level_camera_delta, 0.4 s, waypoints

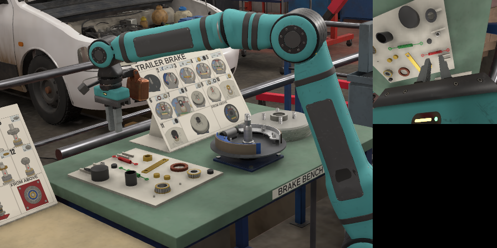R -236 543 1728, 1 100 1, -70 0 72, 21. Camera 1466, -2 30 95, 100 5 0

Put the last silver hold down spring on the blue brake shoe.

R460565488499500502500
